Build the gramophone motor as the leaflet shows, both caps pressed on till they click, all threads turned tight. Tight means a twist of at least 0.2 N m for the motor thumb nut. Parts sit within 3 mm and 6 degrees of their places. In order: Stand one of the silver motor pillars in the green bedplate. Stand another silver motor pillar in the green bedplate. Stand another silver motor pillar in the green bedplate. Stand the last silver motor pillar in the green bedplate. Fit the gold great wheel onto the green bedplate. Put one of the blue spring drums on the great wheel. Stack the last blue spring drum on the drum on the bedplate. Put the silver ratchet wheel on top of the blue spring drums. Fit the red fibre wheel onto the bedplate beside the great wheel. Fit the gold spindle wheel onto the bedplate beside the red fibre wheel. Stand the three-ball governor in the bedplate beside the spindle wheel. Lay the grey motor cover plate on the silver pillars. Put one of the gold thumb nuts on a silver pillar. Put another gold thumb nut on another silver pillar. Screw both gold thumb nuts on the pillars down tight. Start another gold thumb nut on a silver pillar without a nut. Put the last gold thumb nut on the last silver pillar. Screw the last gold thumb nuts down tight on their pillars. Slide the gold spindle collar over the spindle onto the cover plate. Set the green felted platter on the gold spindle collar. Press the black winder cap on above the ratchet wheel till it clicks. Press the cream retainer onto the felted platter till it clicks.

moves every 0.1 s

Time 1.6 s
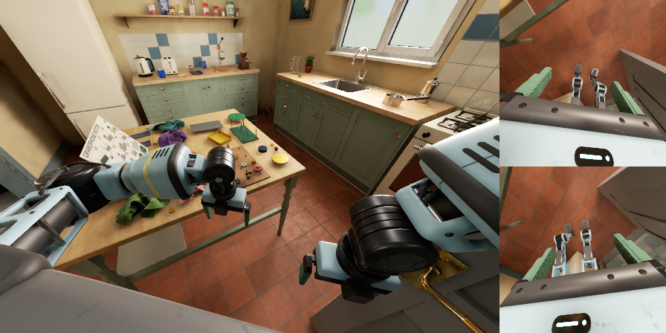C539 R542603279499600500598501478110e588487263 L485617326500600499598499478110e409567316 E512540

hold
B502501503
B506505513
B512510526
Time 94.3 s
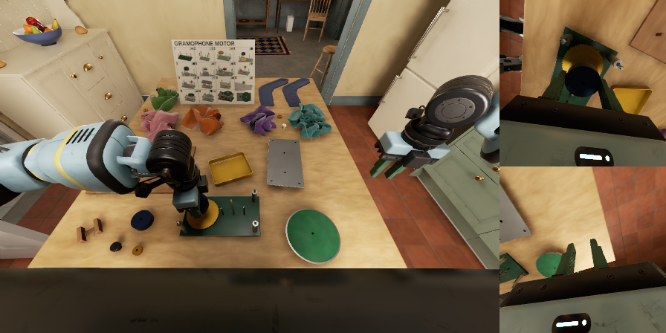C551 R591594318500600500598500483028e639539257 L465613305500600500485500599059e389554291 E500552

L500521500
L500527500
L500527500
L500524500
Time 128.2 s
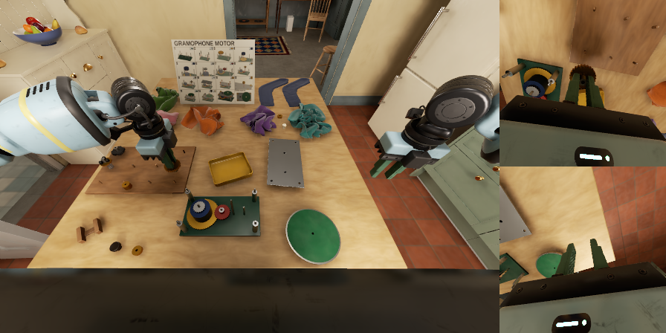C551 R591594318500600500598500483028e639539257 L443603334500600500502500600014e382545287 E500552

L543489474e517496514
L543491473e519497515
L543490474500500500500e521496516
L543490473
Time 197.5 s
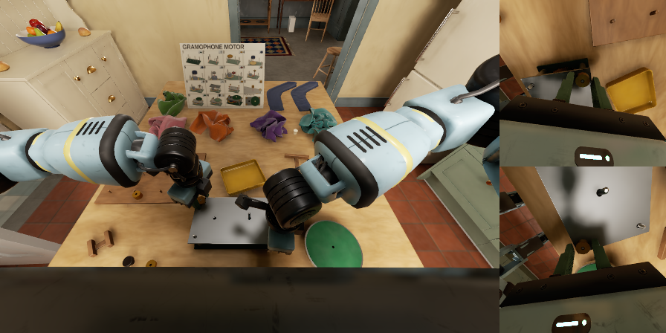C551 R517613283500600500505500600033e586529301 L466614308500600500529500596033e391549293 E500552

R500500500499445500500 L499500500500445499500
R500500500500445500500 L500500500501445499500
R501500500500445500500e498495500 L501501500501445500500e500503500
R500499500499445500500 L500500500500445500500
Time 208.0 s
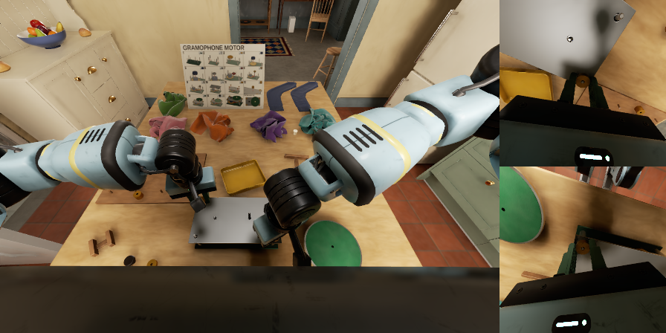C551 R517614284500600499407499464024e584525301 L466615309500600501401500488024e390556292 E500552

R500500501501553499500 L500500500499552501500
R500500501501552499500e501502501 L500500500499552501500
R500500501501552499500 L501500500500553501500
R501500501501553499500e499500500 L501500500500553501500
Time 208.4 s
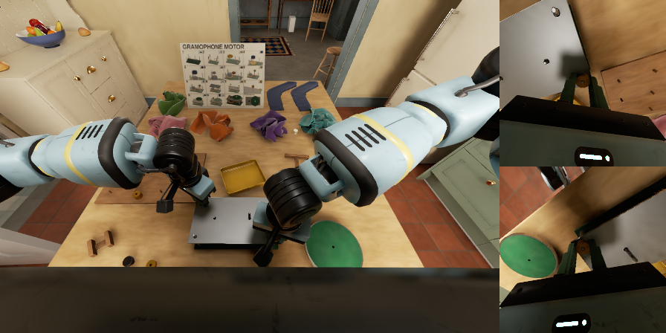C551 R517614283500600500409500541024e585526301 L466615308501600500422500563024e390552292 E500552

R501500501501553500500 L500500500500552501500
R501500501501553500500 L500500500500552501500
R501500501501553500500e500504500 L500500500500553501500
R501500500501553500500 L501500500500553501500
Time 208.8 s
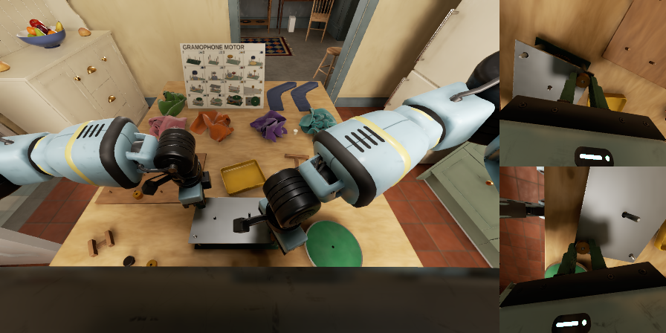C551 R517614284500600500466500594024e585528301 L466615309500600500490500599024e390551293 E500552

R501500500501553500500 L501500500500552501500e502493503
R501500500501553500500e500503500 L501500500500552501500
R501500500501553499500 L501500500500553500500
R501500500501553499500 L501500500500553500500
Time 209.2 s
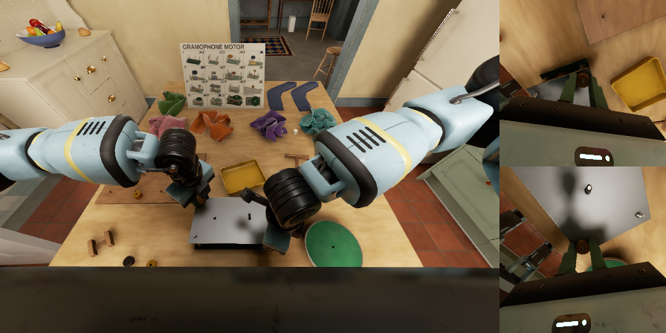C551 R517614284500600500544500590024e586530301 L466615308500600500564500577024e391548293 E500552

R501500500501553500500e501504500 L500500500500552501500
R501500500501553500500 L500499501500552501500
R501500499500553499500 L500499501499553501500
R501500499500553499500e500504501 L500499501499553501500e501493501
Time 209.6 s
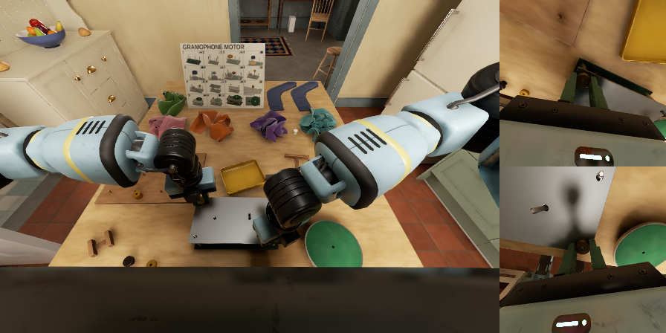C551 R517614284500600500595500532024e587532301 L466615308500600500600500509023e391547294 E500552

R500500499500553500500 L501499501500553500500
R500500499501551500500 L501499501500550500500
R500500500501533500500e499502500 L501499500500533500500
R500500501500512500500
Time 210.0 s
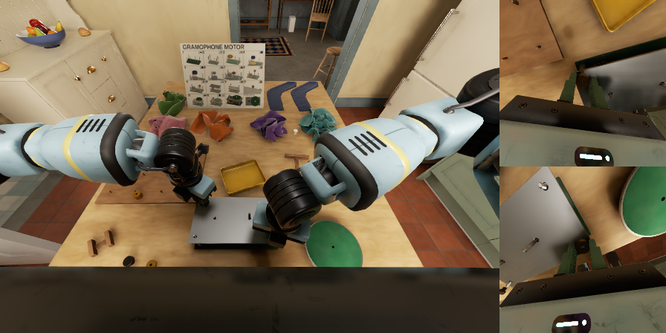C551 R517614283500600500594500466024e588534301 L466615309500600500585500448024e391545294 E500552

hold
hold
R500500500500519500500
R500500500500535500500
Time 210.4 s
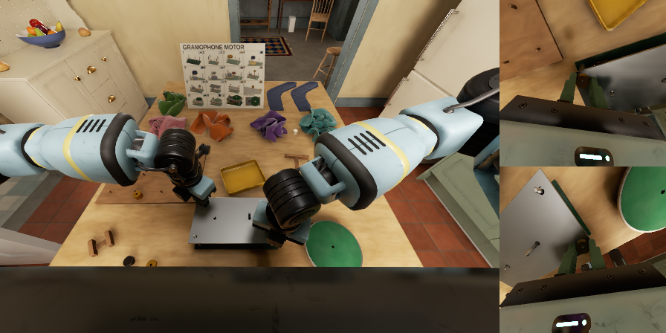C551 R517614284500600500589500455023e588534301 L466615309500600500584500446024e391545294 E500552

R500500500500527500500
hold
R500500500500504500500
hold
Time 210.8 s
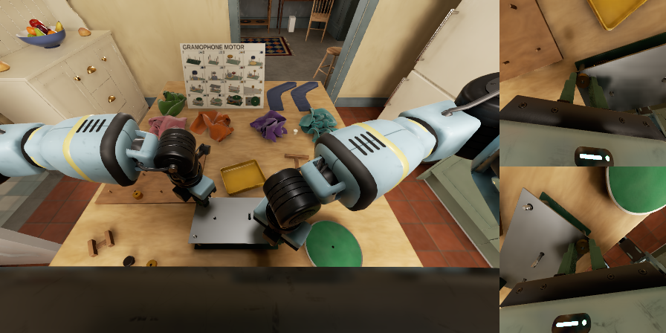C551 R517614284500600500578500437023e588536301 L466615309500600500584500446024e391545294 E500552

R500500500500503500513 L500500500500502500512
hold
hold
L500500500
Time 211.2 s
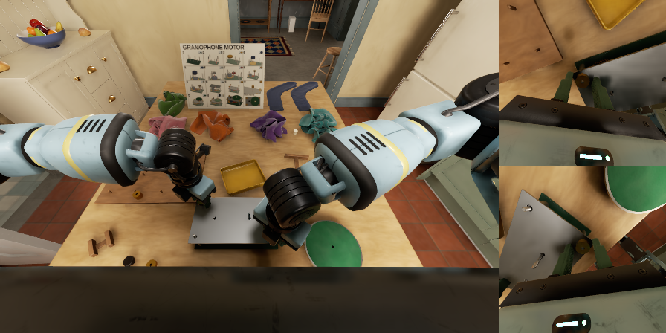C551 R517614284500600500576500435036e588536301 L466615309500600500584500445036e391545294 E500552

hold
hold
R500500500500481500500e496494500 L500500500500479500500
R500500500500462500500 L500500500500458500500
